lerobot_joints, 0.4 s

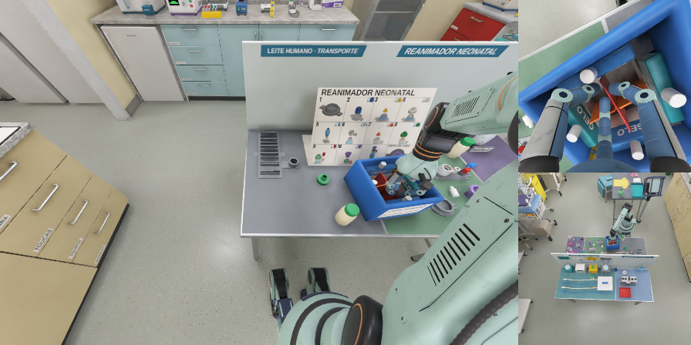R joints 35 16 105 -2 60 -69, 309 -268 85, -22 -2 -98, 80 57 -19, 16, tips 0 -16 147, 14 8 147, -13 8 147. Torso joints 174. Base. Head -3 55. Camera 51 206 593, 57 -3 -82, -5 -100 0
{"j1.pos": 35.4, "j2.pos": 15.7, "j3.pos": 105.3, "j4.pos": -2.4, "j5.pos": 59.6, "j6.pos": -69.2, "grip.pos": 11, "thumb_x.pos": 0.0, "thumb_y.pos": -16.0, "thumb_z.pos": 146.9, "index_x.pos": 13.5, "index_y.pos": 8.1, "index_z.pos": 146.8, "middle_x.pos": -13.3, "middle_y.pos": 8.2, "middle_z.pos": 146.8, "t1.pos": 173.8, "forward.pos": 0.0, "left.pos": 0.0, "turn_left.pos": 0.0, "pan.pos": -2.9, "tilt.pos": 54.9}

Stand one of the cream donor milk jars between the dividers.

{"j1.pos": 35.5, "j2.pos": 13.2, "j3.pos": 103.7, "j4.pos": -2.3, "j5.pos": 63.7, "j6.pos": -69.6, "grip.pos": 25, "thumb_x.pos": 0.0, "thumb_y.pos": -28.7, "thumb_z.pos": 146.9, "index_x.pos": 25.1, "index_y.pos": 14.2, "index_z.pos": 146.8, "middle_x.pos": -24.9, "middle_y.pos": 14.3, "middle_z.pos": 146.8, "t1.pos": 173.8, "forward.pos": 0.0, "left.pos": 0.0, "turn_left.pos": 0.0, "pan.pos": -2.9, "tilt.pos": 54.9}
